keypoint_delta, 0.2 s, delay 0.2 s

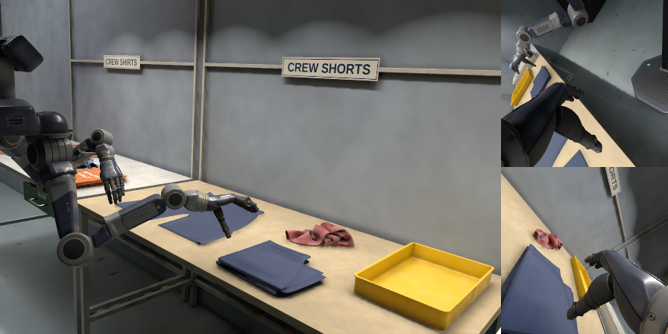R -6 447 1294, 67 74 2, 62 -57 54, 96, tips 15 -12 123, 21 106 124, 4 106 125, -13 107 122, -28 104 102. L -527 480 1614, 8 99 11, -46 -6 89, 96, tips 15 12 123, 21 -106 124, 4 -106 125, -13 -107 122, -28 -104 102. Base. Camera 612, 1 20 98, 100 -6 0

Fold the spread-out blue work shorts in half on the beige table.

R500500500r500500500 L481518492489507480469496471
